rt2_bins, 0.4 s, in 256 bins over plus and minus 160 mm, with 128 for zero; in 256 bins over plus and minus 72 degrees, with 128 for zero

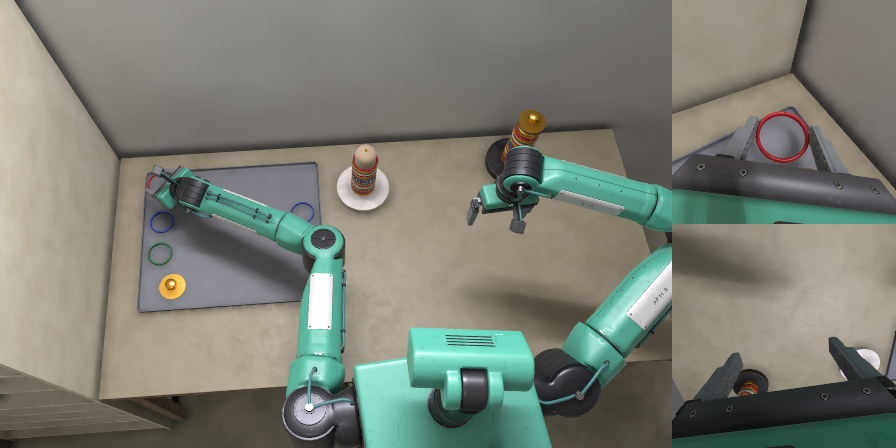R 451 -218 1071, 0 0 -100, 0 100 0, 110. L 794 595 826, 57 59 -57, 72 -69 0, 65. Base. Camera -56 220 2281, 41 -6 -91, -15 -99 0

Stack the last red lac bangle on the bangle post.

0 128 128 128 128 128 128 0 126 118 204 129 128 107 126 128 128 128
